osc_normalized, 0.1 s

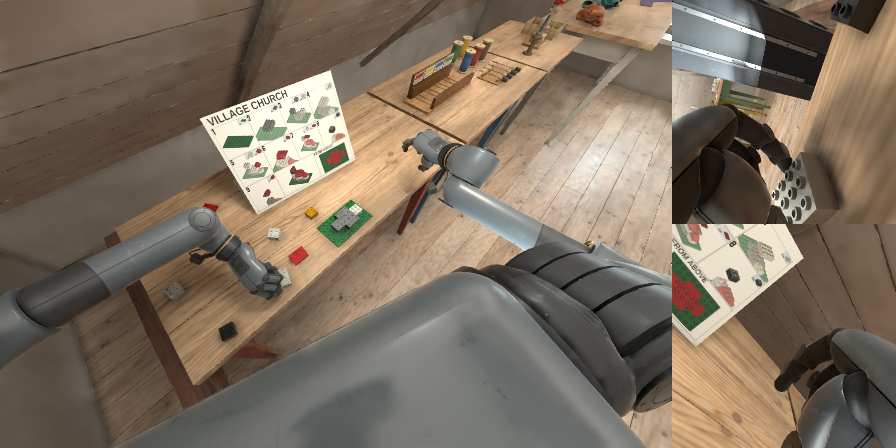R 495 -478 139, 46 -27 -85, 89 15 43, 36, tips 17 10 123, 27 82 125, 6 43 75, -13 40 67. L 355 29 24, -5 -54 -84, 99 7 -10, 33, tips 17 -9 124, 26 -74 125, 6 -44 75, -13 -40 66. Camera 113 -30 602, 49 -23 -84, -43 -90 0

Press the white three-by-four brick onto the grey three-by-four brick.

[0.000, 0.000, 0.000, 0.000, 0.000, 0.000, 0.24, 0.000, 0.000, 0.000, 0.000, 0.000, 0.000, 0.000, 0.000, 0.000, 0.000, 0.000, 0.000, 0.000, 0.000, 0.000, 0.000, 0.000, 0.000, 0.41, 0.000, -0.007, 0.000, -0.001, 0.010, 0.000, 0.000, 0.000, 0.000, 0.000, 0.000, 0.000]
